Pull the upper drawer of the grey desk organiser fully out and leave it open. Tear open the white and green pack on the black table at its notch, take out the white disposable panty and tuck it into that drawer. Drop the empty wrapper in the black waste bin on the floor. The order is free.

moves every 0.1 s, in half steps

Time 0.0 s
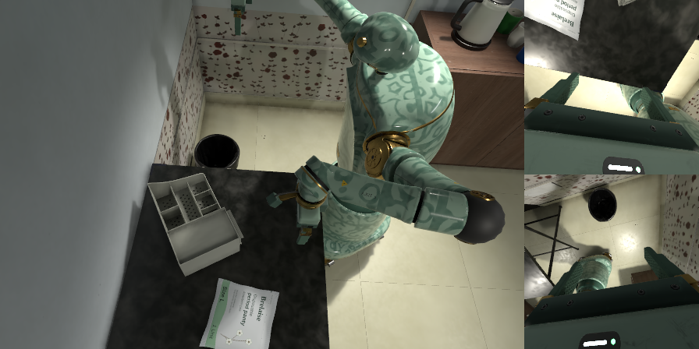C559 R493692526500600500504500600110e556662553 L539701339501600500505500600110e605633312

R500498500500500500497 L500500500500500500492
R500500493501480502500 L490512487498486504500
R499502478502450503497 L472530466496466508488
R496504468502430503500 L461544451493450510500
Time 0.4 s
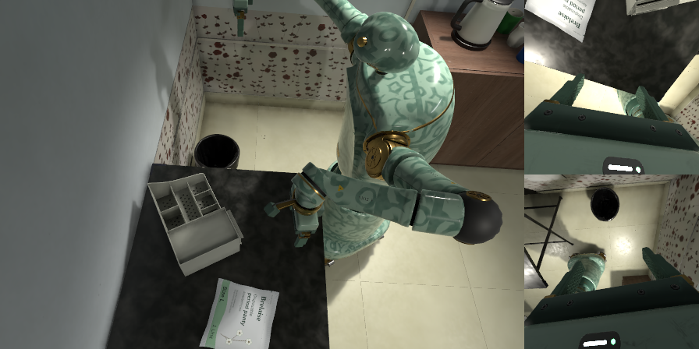C559 R492692523498600501481499598104e555662553 L535706335497600498489502599093e603633312

R494504465502424503497 L457550445491446512492
R497504465504424502500 L458548447491446514500
R499504466504424502497 L458546447491446514492
R498504464504424502500 L458546447492444513500
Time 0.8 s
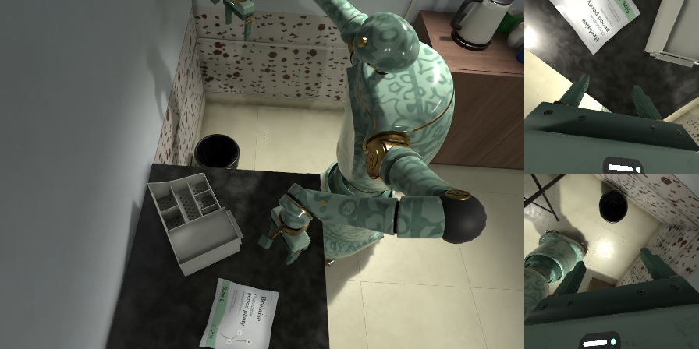C559 R491693516496600502432496573098e553661551 L526716324491599489451505587077e596633312

R498506464502424503500 L457548445492444513491
R500506463504424502500 L457548445491446514500e450506500
R501506464504424502495 L459546445491446514492
R501506464504424502500 L461544447491446514500
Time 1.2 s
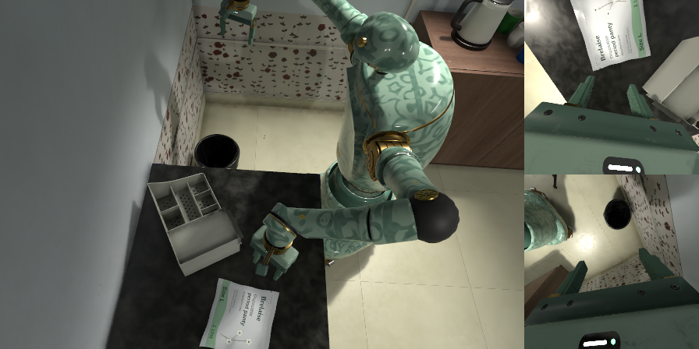C559 R491695508493600502403493525093e552660549 L517726313489597480421503561060e585634312

R501506464503426500500 L459544448491448514500
R503504473503444500500 L469532461494460512500
R502500486501472502500 L484516479496480508500
L498500494498494504500
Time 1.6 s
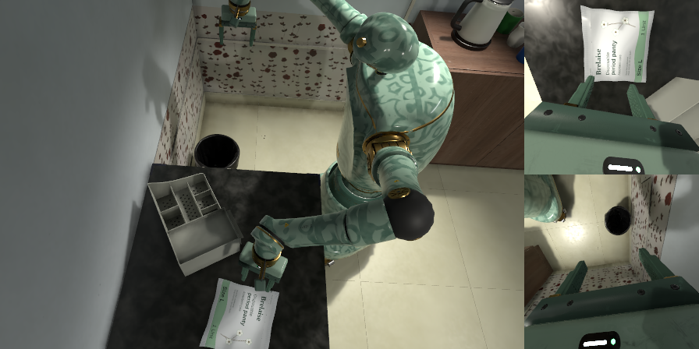C559 R491695504492600502401492492093e550659547 L511732306488596474409500541060e575635314

R503498500
hold
hold
R500500497500494500497 L499506496
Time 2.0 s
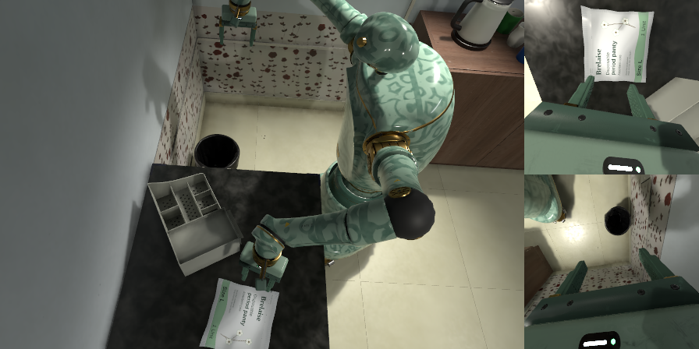C559 R491696503492600502401492492092e550659547 L511732306488596474409500541060e575635314

R502502486503468500500 L487530472
R503504470504440502497 L475558446
R506506461504426502500 L469574431499500498500
R506506461506424501497 L471574434
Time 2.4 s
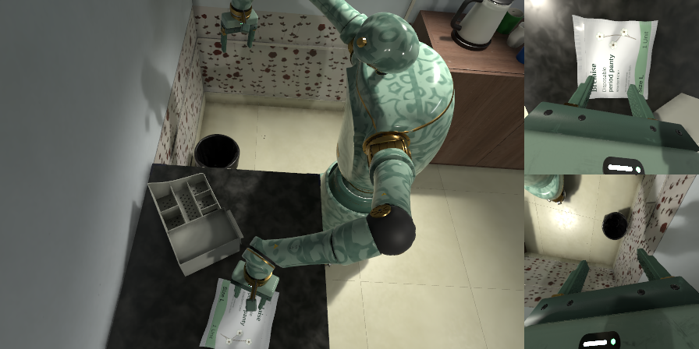C559 R491697498491600501410492458087e549659546 L507742297489596474409500541060e570644310

R508506464506424501500 L479564451
R510506463505424504497 L488554467
R511506462505424504500 L492548479
R511508462504424502497 L500544490500504503500
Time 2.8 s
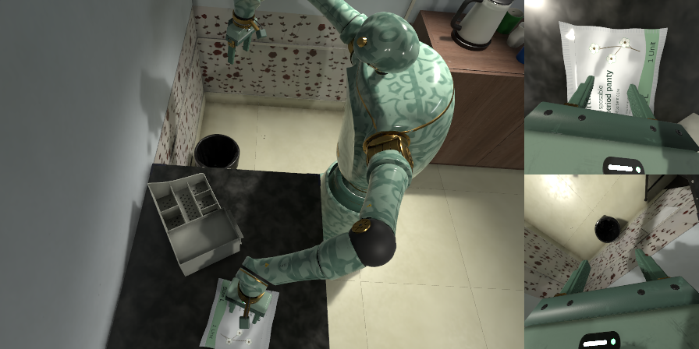C559 R493698489489599500452495412078e547658543 L503756290489596474409500541060e564655307

R510508463504424502500 L526528518502516499500
R511508462504424502497 L557510550505532496500
R514506462505424504500 L573500565506540495500
R517506462505424504497 L577502567505540494500
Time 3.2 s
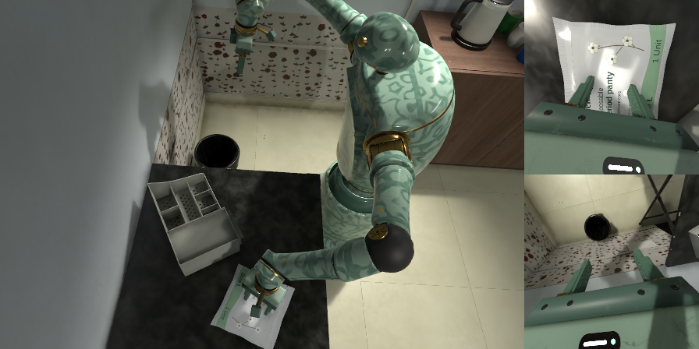C559 R495700482488599498499497400075e545657541 L512758297486597479418501558060e572654304

R515508464504424505500 L576502568505540494500
R515508464504424505497 L576502568507540492500
R517508462504424505500 L573502568507540492500
R519508461505424504497 L567502567506540491500
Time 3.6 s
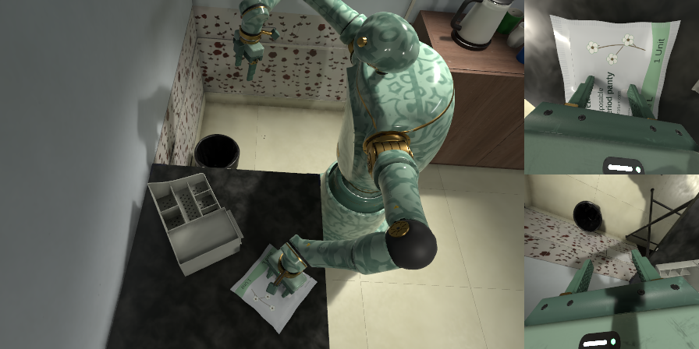C559 R499702474488599494558502419066e544657539 L530758313485598488441501581060e580648304

R520508463505424504500 L555502571504540492500
R521508464504422505500 L542502576504538492500
R524508465502424506500 L525502581504536492500
R523508463502424506495 L512502583504536492500
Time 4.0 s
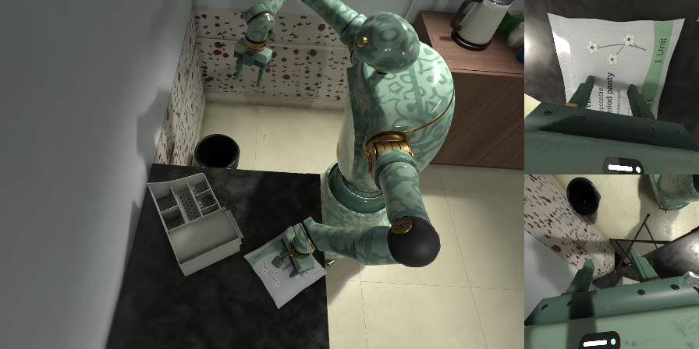C559 R503704466488599491592507462061e542657536 L538758329487599494465501594060e581647305

R524510465504424505500 L496502585502534493500
R525510466504424505497 L484502589501534492500
R525510466503424508500 L472500590501534492500e425524516
R527508465502424509497 L466500592502534493500e409508535
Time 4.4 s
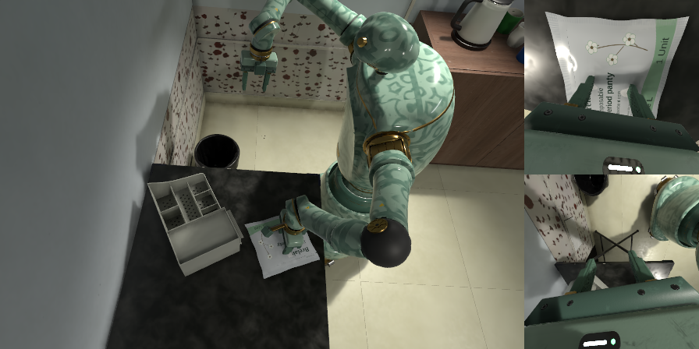C559 R507706459490599488599511511058e540657533 L535758345491600497487502599060e570652306

R528508467500424507500 L463500595501532494500
R530508470500424507497 L463500595501532494500
R530508470500424507500 L463500597502534493500e412502566
R532508469500424507497 L464500596502534493500e429524548
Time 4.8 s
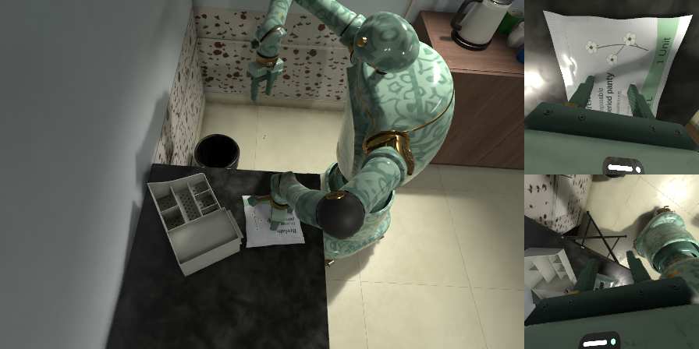C559 R514709452493598484573516567049e539657531 L528759367497600499515502599060e549650319

R532508469499424508500 L465500593502532493500e439540538
R536508471499424508497 L469500585502530496500e446546535
R534508472497424510500 L480500557502520496500e466532521
R533506473497430510500 L491500524
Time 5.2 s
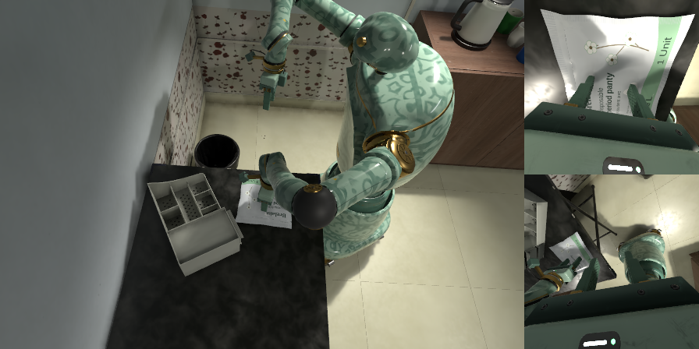C559 R521711446496598480526520594046e537657528 L523759382501600499532500595060e539658327

R522504483499456506500
R510502493500482503500
R503500500
hold
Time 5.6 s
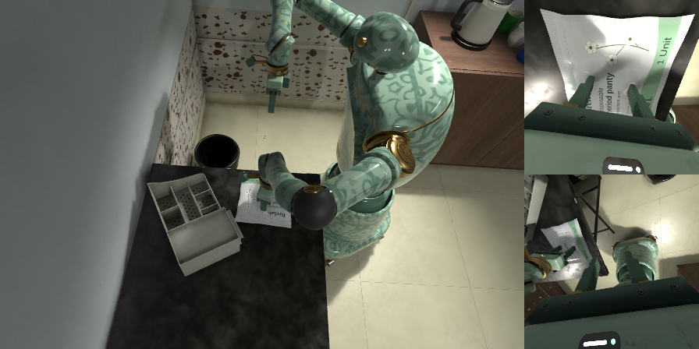C559 R523711444497598479512521597046e536658528 L523759382501600500532500595060e538658327

hold
hold
L499456488500500503500
L497416472501502504496
L493408453504506515497e586468431
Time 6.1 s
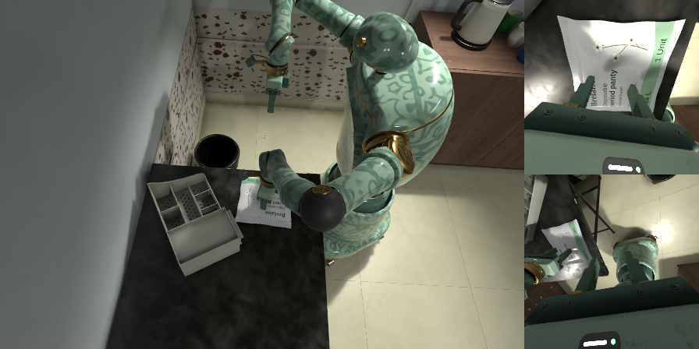C559 R523711444497598479512521597046e536658528 L522750379499600500532500595058e544653323

L488426434506510528494e608506410
L480446416508514541500e638554387
R501502494 L478458407509516548496e662600389
R509512471 L482468416508514544500e660642413
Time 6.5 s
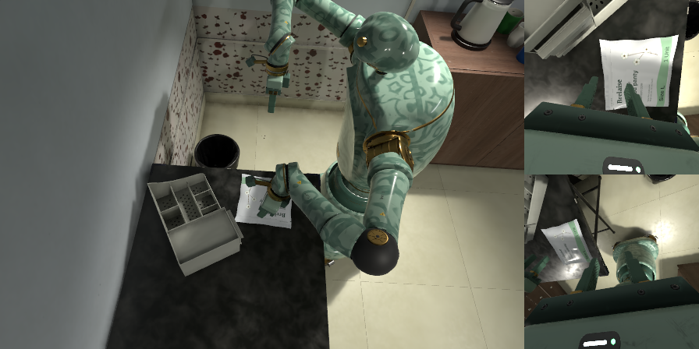C559 R523711444497598479512521597046e536658527 L517738363472596508540504591048e572663301

R516524448 L484474435507514537500
R519532436 L483476443508514534496e616704491
R523540420 L481472432508516541500e616700528
R530546406 L483464413510516550496e617678557
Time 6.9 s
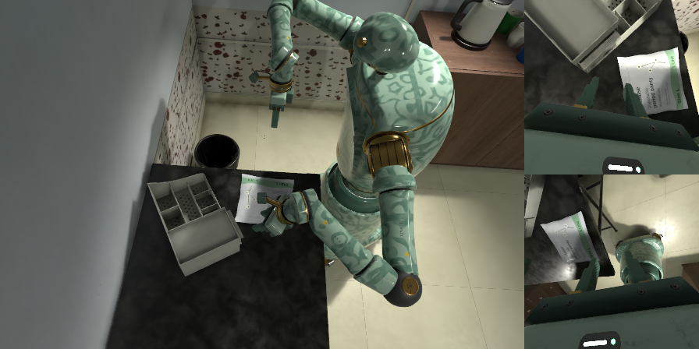C559 R526718431497598480512521597046e531660515 L513731350448583520548509587044e598703297

R534552395 L482460402509516553500e592650574
R533552393 L480460403509516553500
R530552396 L485472434507510540500
R530550400 L495488469
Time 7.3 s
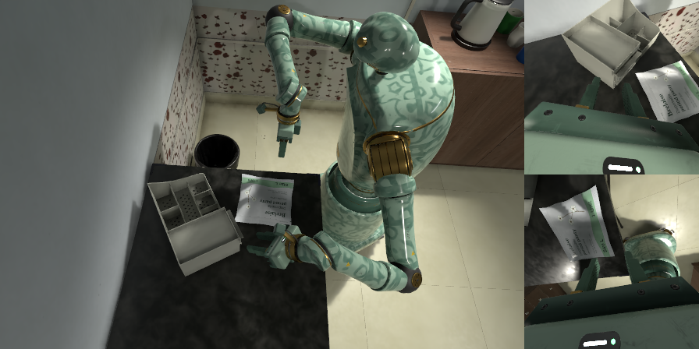C559 R533729409497598480512520597046e526666492 L509723331426560532552520583040e612727310

R520534430 L498494494499500506500
R509514468
R502500493 L501498502
hold
